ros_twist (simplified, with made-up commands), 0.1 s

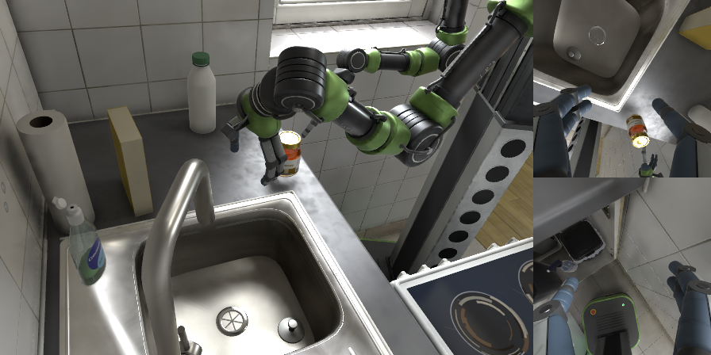R 421 -111 969, 45 -17 -88, -11 -99 13, 126, tips 0 -72 145, 12 71 147, -12 71 147. L 582 415 1195, 6 -10 -99, 72 -68 11, 85, tips 0 51 146, 12 -50 147, -12 -50 147. Camera 567 1010 1675, -2 -75 -66, -100 -4 8

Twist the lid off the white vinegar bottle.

right_twist: {linear: {x: 0.103, y: 0.058, z: 0.128}, angular: {x: -0.05, y: -0.34, z: 0.16}}
right_gripper: {position: 0.126}
right_thumb: {thumb_x: 0.000, thumb_y: 0.000, thumb_z: 0.000}
right_index: {index_x: 0.000, index_y: 0.000, index_z: 0.000}
right_middle: {middle_x: 0.000, middle_y: 0.000, middle_z: 0.000}
left_twist: {linear: {x: 0.098, y: -0.206, z: 0.042}, angular: {x: -0.21, y: 0.15, z: -0.39}}
left_gripper: {position: 0.086}
left_thumb: {thumb_x: 0.000, thumb_y: 0.000, thumb_z: 0.000}
left_index: {index_x: 0.000, index_y: 0.000, index_z: 0.000}
left_middle: {middle_x: 0.000, middle_y: 0.000, middle_z: 0.000}
